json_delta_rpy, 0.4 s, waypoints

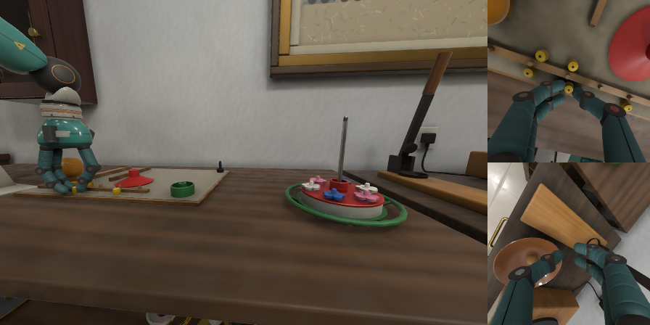R 694 -243 160, 25 31 -92, 37 85 39, 15, tips 0 -17 145, 12 16 147, -12 16 147. L 276 569 29, -2 -1 -100, 66 -75 -1, 10, tips 0 14 146, 12 -13 147, -12 -13 147. Base. Head 31 10. Camera 172 48 145, 84 51 -17, 52 -85 0

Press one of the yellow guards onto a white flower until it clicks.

{"right": {"thumb": {"thumb_x": 0.0, "thumb_y": 0.1, "thumb_z": 0.0}, "index": {"index_x": 0.0, "index_y": 0.1, "index_z": 0.0}, "middle": {"middle_x": 0.0, "middle_y": 0.1, "middle_z": 0.0}}, "left": {"position": {"x": 0.6, "y": -0.9, "z": 8.1}, "grip": 0.00, "thumb": {"thumb_x": 0.0, "thumb_y": -16.3, "thumb_z": -8.0}, "index": {"index_x": 0.0, "index_y": 13.2, "index_z": -6.0}, "middle": {"middle_x": 0.0, "middle_y": 11.7, "middle_z": -5.2}}, "base": {"forward": 0.2, "left": 0.0, "turn_left": 0.0}, "head": {"pan": -0.1, "tilt": 0.0}}
